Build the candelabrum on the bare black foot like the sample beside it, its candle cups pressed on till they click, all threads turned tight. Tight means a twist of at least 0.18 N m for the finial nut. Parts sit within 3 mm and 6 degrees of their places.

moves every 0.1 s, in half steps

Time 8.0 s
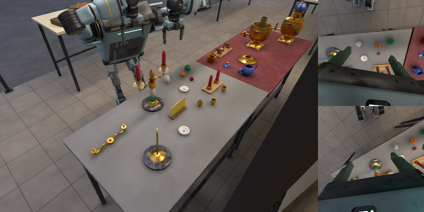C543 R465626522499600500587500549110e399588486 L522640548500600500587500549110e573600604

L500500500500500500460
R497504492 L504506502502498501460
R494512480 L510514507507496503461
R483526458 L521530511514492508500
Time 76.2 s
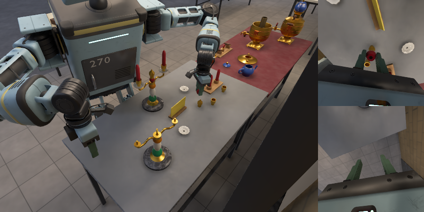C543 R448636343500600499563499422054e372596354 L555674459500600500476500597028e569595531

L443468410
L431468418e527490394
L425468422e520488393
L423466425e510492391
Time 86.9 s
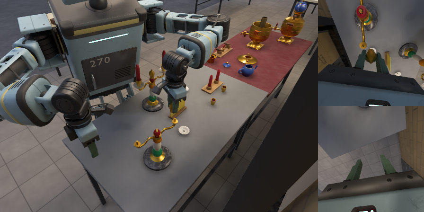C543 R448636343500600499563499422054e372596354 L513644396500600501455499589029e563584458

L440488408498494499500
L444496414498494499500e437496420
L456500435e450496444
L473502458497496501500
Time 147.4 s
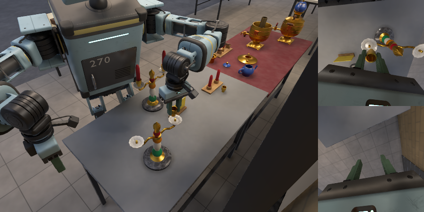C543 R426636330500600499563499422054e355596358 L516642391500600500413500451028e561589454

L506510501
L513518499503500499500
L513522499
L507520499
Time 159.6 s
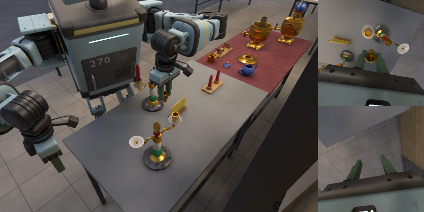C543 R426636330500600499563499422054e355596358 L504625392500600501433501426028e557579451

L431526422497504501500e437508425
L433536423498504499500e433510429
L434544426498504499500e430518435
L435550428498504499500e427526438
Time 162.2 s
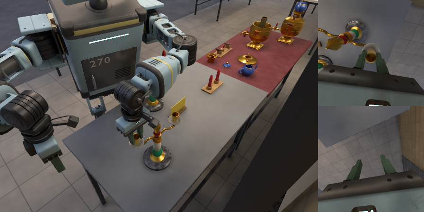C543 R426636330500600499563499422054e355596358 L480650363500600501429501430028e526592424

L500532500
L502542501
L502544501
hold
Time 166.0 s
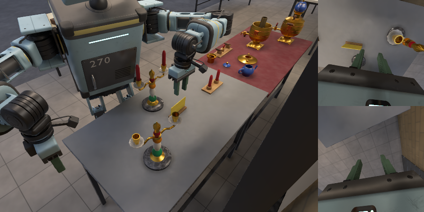C543 R426636330500600499563499422054e355596358 L526636417500600501429500430039e572586478

L575534572
L575536572
L574536569
L574536571
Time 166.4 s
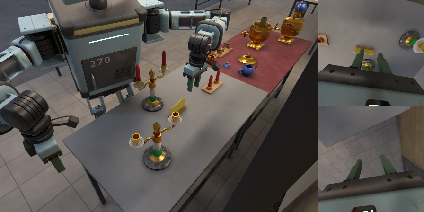C543 R426636330500600499563499422054e355596358 L542643432500600501429500430039e575590502

L572534575
L568536580
L563536582500502500500
L559536585
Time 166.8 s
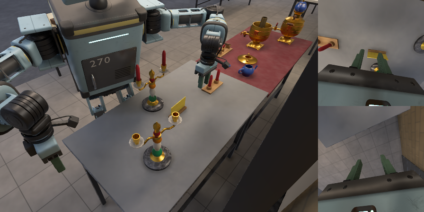C543 R426636330500600499563499422054e355596358 L557651448500600501428500430039e572593524

L556536588
L550536591
L544534593
L539534596e450498581
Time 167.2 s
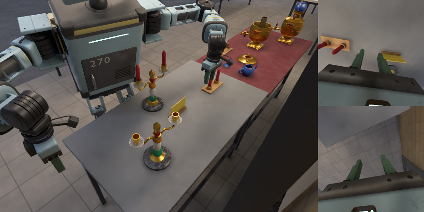C543 R426636330500600499563499422054e355596358 L568659468500600500428500430039e563592544

L536534598e445498576
L534534598e444496567
L534534598e446490559
L535536596e451492548
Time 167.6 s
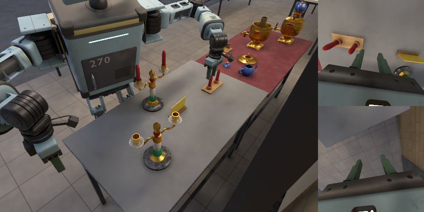C543 R426636330500600499563499422054e355596358 L576666489500600500428500430039e551591559

L533530589e456492540
L525524568e468494528
L516516544
L506508520
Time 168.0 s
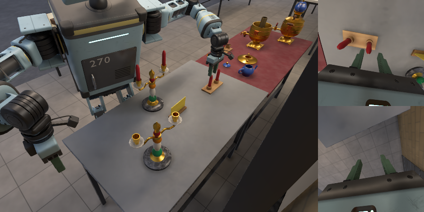C543 R426636330500600499563499422054e355596358 L582672503500600500428500430039e544590565

L502500505
hold
hold
hold
L500510500
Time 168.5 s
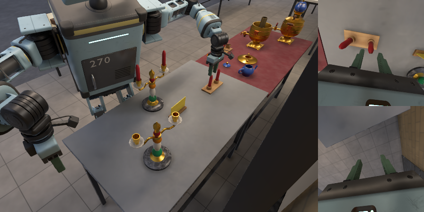C543 R426636330500600499563499422054e355596358 L582672504500600500428500430039e544590565

L500522500
L500538500
L502546501
L501546503
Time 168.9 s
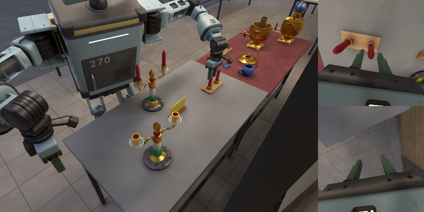C543 R426636330500600499563499422054e355596358 L582680504500600500428500430039e546590563

L500540500
L500532500e510508491
L500524500e507510494
L500514500
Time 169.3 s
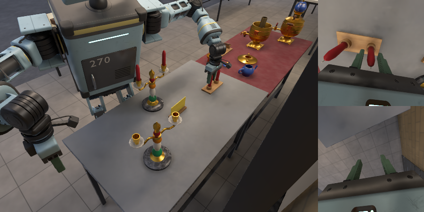C543 R426636330500600499563499422054e355596358 L582686504500600500428500430039e549591561

hold
hold
L500498500500500500473
hold
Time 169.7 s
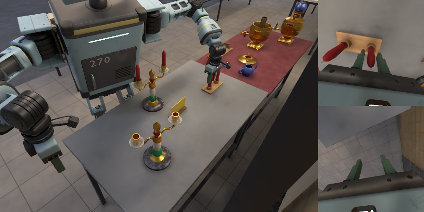C543 R426636330500600499563499422054e355596358 L582687504500600501428500430026e549592561

hold
hold
L500498500
L500484500
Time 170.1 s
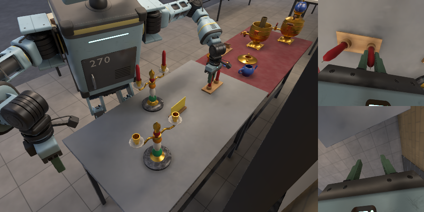C543 R426636330500600499563499422054e355596358 L582686504500600501428500430018e549591561

L499466497500500500493
L498450495
L491440485500500500504
L477444457e500502500
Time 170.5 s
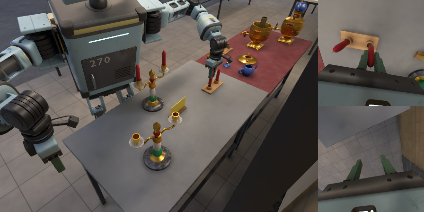C543 R426636330500600499563499422054e355596358 L581675502500600500429500430018e546590564

L462456427e521508481
L453462408e539508467
L449462406e545508456
L449458406e548506449
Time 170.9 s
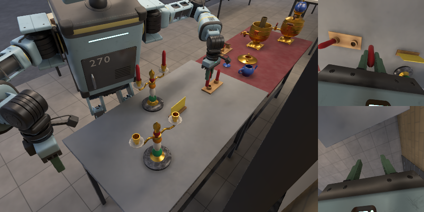C543 R426636330500600499563499422054e355595358 L571666483500600501428501430018e553591557

L447464407e552510440
L449460406
L449460406
L447460407499500502500
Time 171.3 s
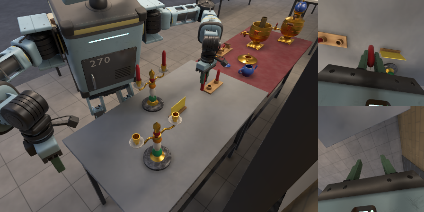C543 R426636330500600499563499422054e355596358 L559658463500600501428501430018e564593542

L447460405
L449460406
L449462406
L449462406
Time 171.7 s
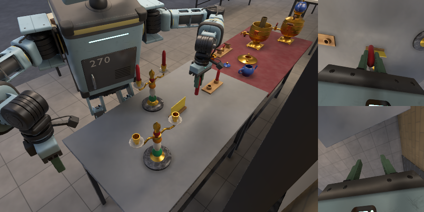C543 R426636330500600499563499422054e355596358 L548649443500600501428500430018e573593519

L449460406e518482384
L449460408
L449460408
L449460408
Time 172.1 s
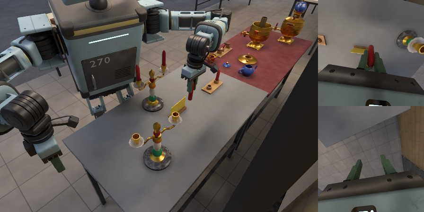C543 R426636330500600499563499422054e355596358 L536641424500600501428500430018e575589494

L451460407
L449460406e473474392
L449460408e466472398
L450462409e458474401
